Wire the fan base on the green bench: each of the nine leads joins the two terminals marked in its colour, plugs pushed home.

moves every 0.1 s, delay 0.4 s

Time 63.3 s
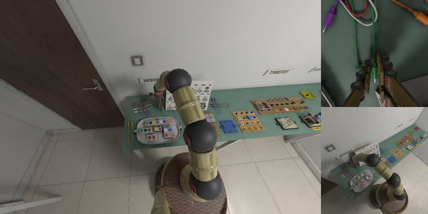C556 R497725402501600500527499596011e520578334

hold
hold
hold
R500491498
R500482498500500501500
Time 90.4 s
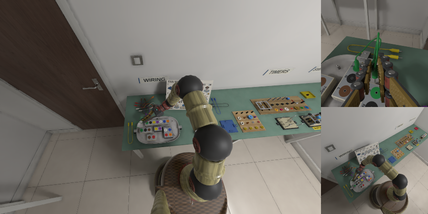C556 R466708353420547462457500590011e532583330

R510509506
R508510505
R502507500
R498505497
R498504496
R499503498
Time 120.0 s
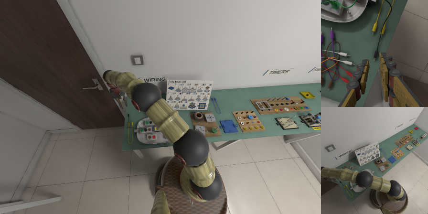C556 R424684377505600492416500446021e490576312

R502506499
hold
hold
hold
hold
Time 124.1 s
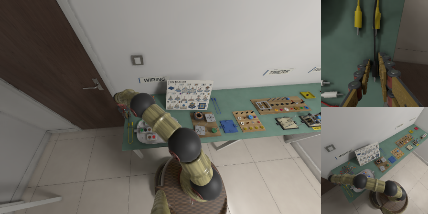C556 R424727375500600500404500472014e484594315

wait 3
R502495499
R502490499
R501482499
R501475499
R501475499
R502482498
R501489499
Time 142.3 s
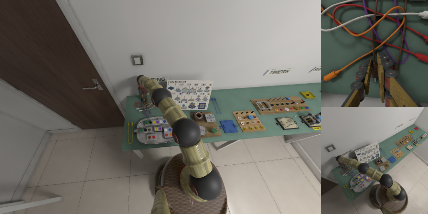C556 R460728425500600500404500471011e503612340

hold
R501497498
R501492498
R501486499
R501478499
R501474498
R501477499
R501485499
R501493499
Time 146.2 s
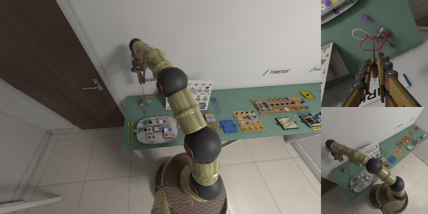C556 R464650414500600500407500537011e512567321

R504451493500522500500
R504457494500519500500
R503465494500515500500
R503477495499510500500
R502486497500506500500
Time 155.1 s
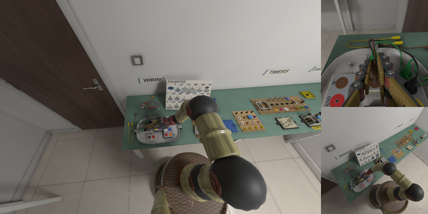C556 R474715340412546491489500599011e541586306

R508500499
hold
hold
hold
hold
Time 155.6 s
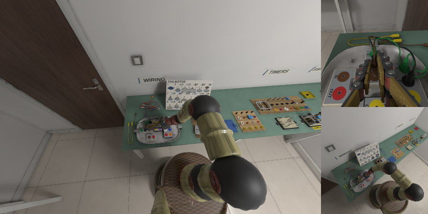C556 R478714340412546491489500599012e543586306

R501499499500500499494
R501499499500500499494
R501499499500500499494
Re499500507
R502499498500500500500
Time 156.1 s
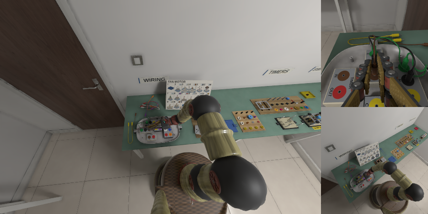C556 R478715340412546491489500599011e543586306

hold
hold
hold
hold
hold
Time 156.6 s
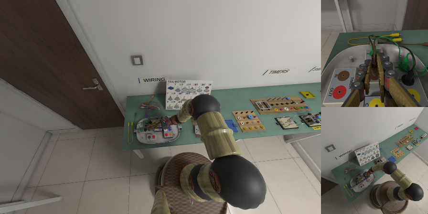C556 R478715340412546491490500599011e543585307

R501500499
R501503499
R501506499
R501509499
R501510500
R501509500
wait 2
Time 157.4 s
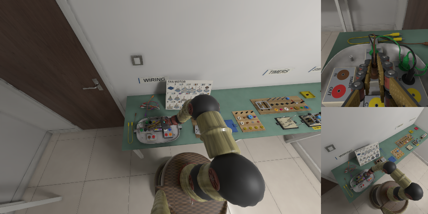C556 R478716341412546490489500599011e543586308

R501504500
R501501500
R501499500
R501497500
hold
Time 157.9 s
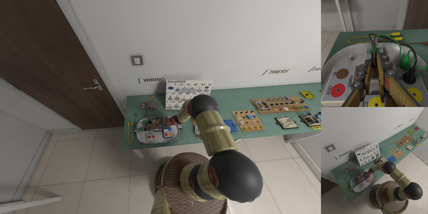C556 R477717341411545490489500599011e543588310

R502496500
hold
hold
R502497500500500500510
R502498500500500500507
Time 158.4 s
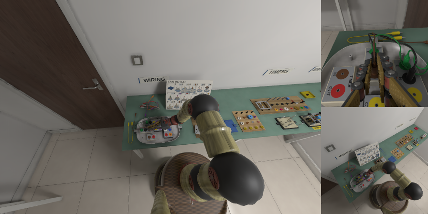C556 R478717340412547490489501599011e543587308

hold
hold
hold
hold
hold
hold
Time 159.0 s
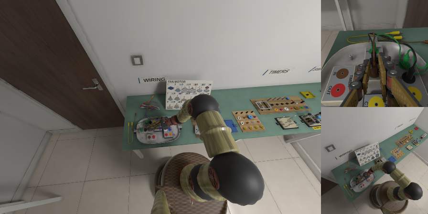C556 R478717340412547490489501599019e543587308

R500497499
R500495499
hold
hold
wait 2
R500498499500500500483
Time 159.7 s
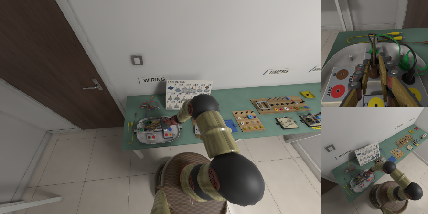C556 R478716340412547490489501599018e543586308

hold
R501498499
hold
hold
hold
hold
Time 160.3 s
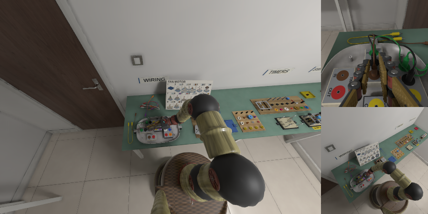C556 R477716340412547490489501599018e543586308

hold
hold
hold
hold
hold
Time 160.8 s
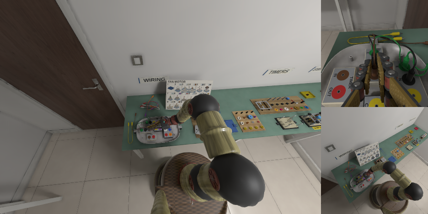C556 R478716340412547490489501599011e543586308

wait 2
R501500500
R500502500
R500504500
R499506500
R499507500
R499507500501501499500
hold
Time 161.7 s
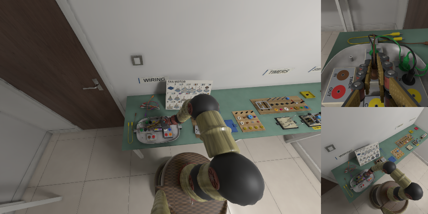C556 R477716341412547490489501599010e542586309

hold
R499504500
R499501500
R500499500
R500497500
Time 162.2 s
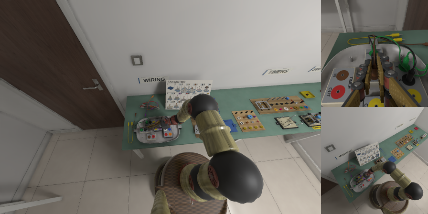C556 R477716342411545490489500599010e542588310

R500496500
hold
hold
R501497500500500500510
R501498500
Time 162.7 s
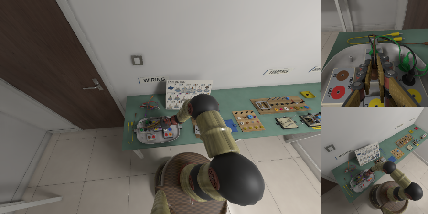C556 R477716341412547490489501599010e543586308

hold
hold
hold
hold
hold
R501497498
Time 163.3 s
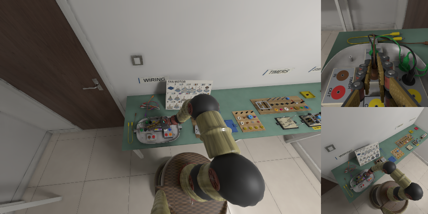C556 R477716341412547490489501599013e542586308

R501490499
R501481499
R500471500500499500500
R498466501500497498500
R492466508502490493500
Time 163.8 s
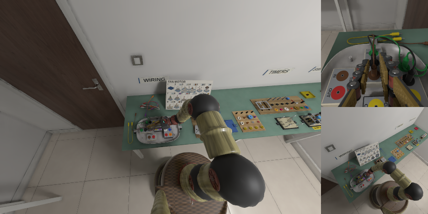C556 R477715340412547490490501599020e543585307

R486468515503482488500
R480468523504475484500
R476469527506471481500
R473475530509470481500
R472482530511470482500
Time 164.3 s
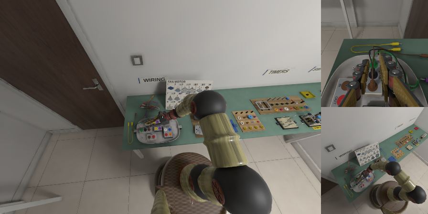C556 R475701343417553484481500598020e541575302

R473490529512473485500
R474495529513474487500
R474501528515473489500
R473507529518471489500
R474517527520470490500
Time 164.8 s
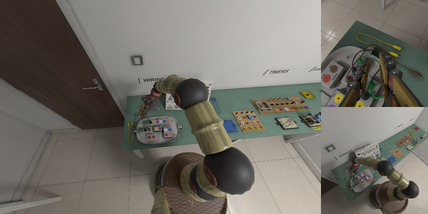C556 R462689358454579459435501576020e527568308

R476524524521470492500
R481531520521471495500
R485532517520473498500
R490531512517478499500
R494525509513483500500
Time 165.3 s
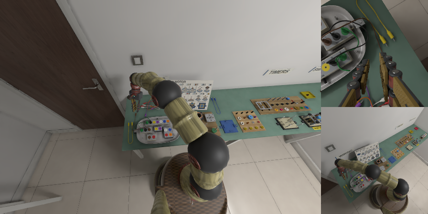C556 R448694373491595472406501534020e508576314

R498520504508490501500
R501515501
R502508498
hold
hold
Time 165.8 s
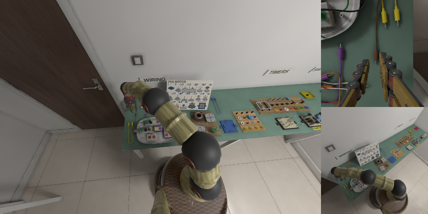C556 R441709381501600498400501494020e498583312

hold
hold
R501503498500502500500
R500509496500504500500
R499518493500507500500
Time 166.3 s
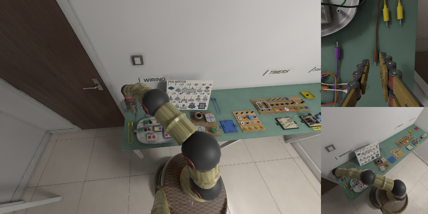C556 R441712381500600500400500493020e498584312

R498523492500508500500
R499525493
R500522496500502500500
R501516498
R501510499
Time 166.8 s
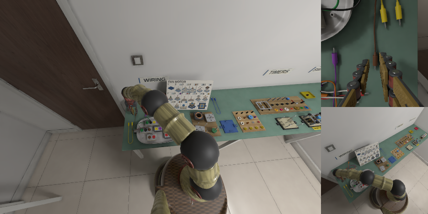C556 R441718379500600500400500500020e496587313

hold
R502499499
hold
Re500508500
hold
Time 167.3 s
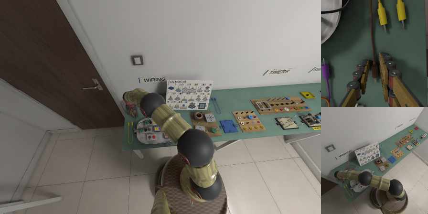C556 R440728378501600499400501503020e494593314

hold
R500498499500500500490
hold
R501498499
hold
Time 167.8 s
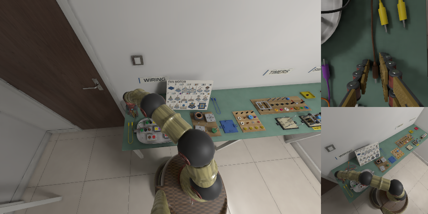C556 R440728378500600500400500503020e494593314

hold
R501498499501500501497
hold
R501498499500500500500
hold
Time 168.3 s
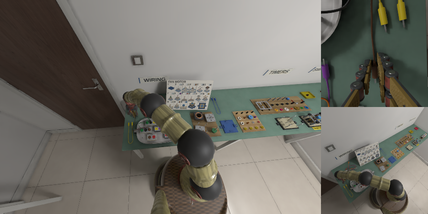C556 R440728378501600500400501503012e494593314

hold
hold
hold
R501497499
R501492499
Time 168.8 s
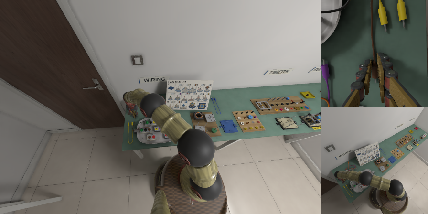C556 R440728378500600500400500503011e494593314

R501486499
R501478499
R502475498
R501478499
R501486499
R501493499
hold
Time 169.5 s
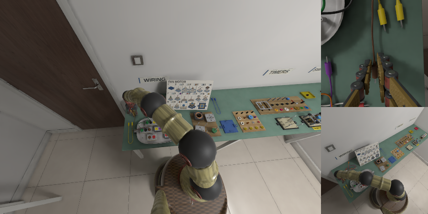C556 R440724378500600500400500503011e495590313

R501498499
hold
R501497498
R502491496499502500500
R504483493499505500500
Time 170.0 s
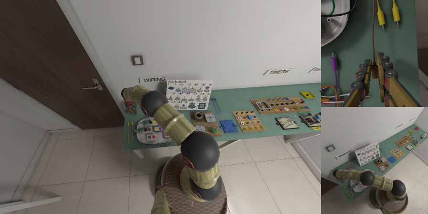C556 R440718378500600500400500503011e496587312

R507469489497509501500
R511456483496513501500
R514446478494516501500
R517444472491518502500e521470485
R521449465488520504500e526472484
R526456458485521505500e530473481
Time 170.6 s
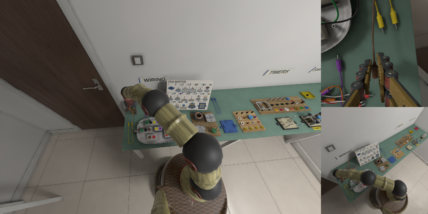C556 R442712376500600498401500510011e499582310

R530465452483521507500
R533472448482521510500
R535477445482521512500
R535479445482520513500
R533483446483520514500
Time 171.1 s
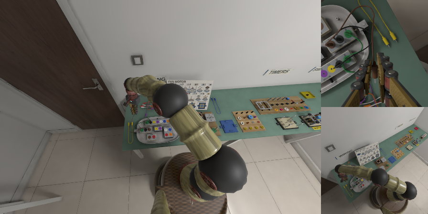C556 R451686361491598483409499542011e512564299

R530490450484519516500
R522506461484517518500
R513523473485515519500
R504535485487512519500
R499540493489509517500
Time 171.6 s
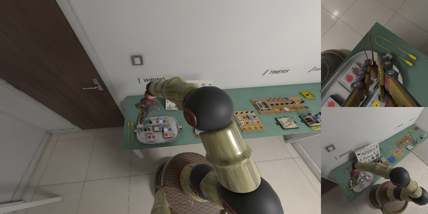C556 R467675334461585465431499573011e532553283

R499542496492507514500
R501543496494505511500
R504539496497503507500
R505533497
R504524499501501500500
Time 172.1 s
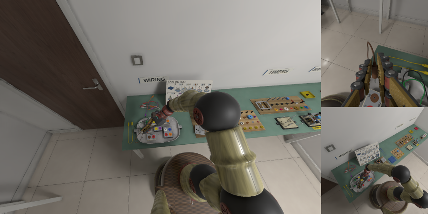C556 R472687322429558460452500588011e538562290

R503515499
R503507499
hold
hold
hold
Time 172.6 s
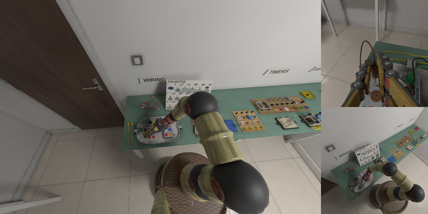C556 R473706320421547461456500590011e537578304

hold
R506504502
R511510505
R509511504
R502507501
R498504498
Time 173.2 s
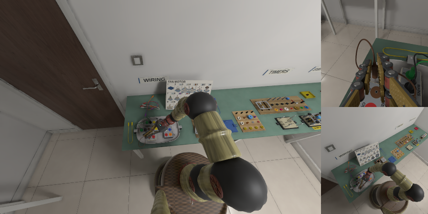C556 R473708321421547461456500590011e537580305

R498504497
R499503498
R501503499
R503501499
R504499500
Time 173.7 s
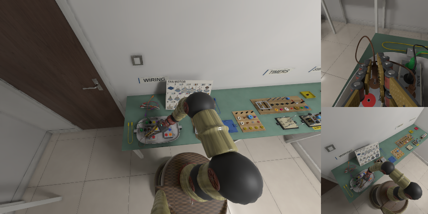C556 R475713322421547461456500590011e538584308

R507499501
R510498503
R511498504
R510499503
R507500501
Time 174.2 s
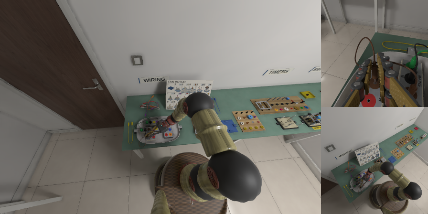C556 R475714322421547461456500590011e538585309

R504500500500500499507
hold
hold
hold
hold
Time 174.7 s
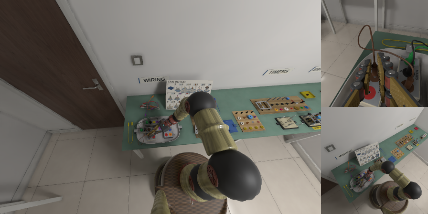C556 R479714324420547461456500590012e540585310

Re500503493
hold
hold
hold
R501498499500500500490
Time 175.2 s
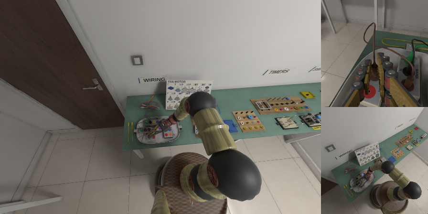C556 R479714324421547461456500590011e540585310

hold
hold
hold
hold
hold
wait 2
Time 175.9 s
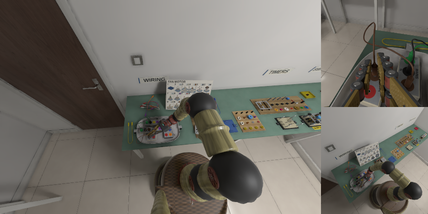C556 R479714324421547461456500590011e540585309

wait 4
R501501499
R501505499
R501509499
R501511499
R500510499
R500508499
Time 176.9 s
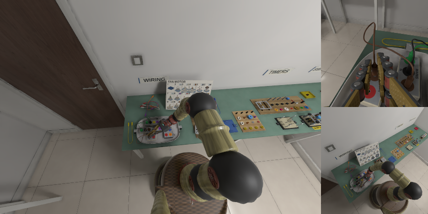C556 R479714324421547461456500590011e540585309

hold
Re498503496
hold
hold
hold
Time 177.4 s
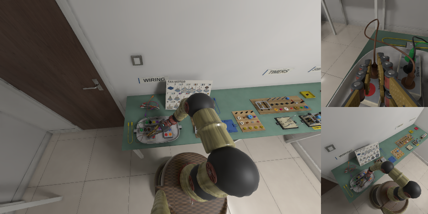C556 R478716325420545461456500590011e539589312

R500504499
R500501499
R500499499
R500497499
hold
hold
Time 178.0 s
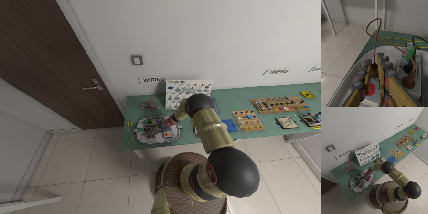C556 R479716325420545461456500590011e540589312

R501498499500500500510
hold
hold
R501499499
hold
hold
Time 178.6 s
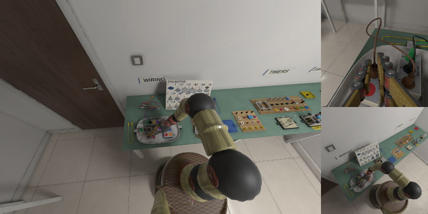C556 R479716324421548461456501590011e540587310

hold
R501497499
R501490499
R501482499
R501472499
